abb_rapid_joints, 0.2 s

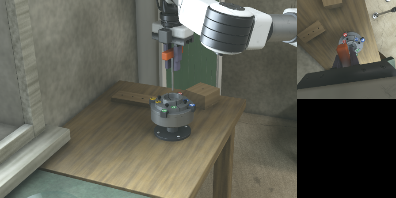R joints -42 100 82 124 78 91 48, 607 -140 200, 0 0 -100, -76 65 0, 19. Torso joints 664. Base. Camera 695 1112 687, -1 -90 -43, -100 3 -3
MoveAbsJ [-42.3,99.9,82.3,124.0,77.6,90.8,47.8], vmax, fine, tool0;
g_MoveTo 19.3;
Set_torso [663.7];
Set_base [0.0,0.0,0.0];

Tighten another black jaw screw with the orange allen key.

MoveAbsJ [-42.6,102.5,84.1,122.1,76.3,88.4,20.3], vmax, fine, tool0;
g_MoveTo 0.0;
Set_base [-0.1,0.0,0.0];
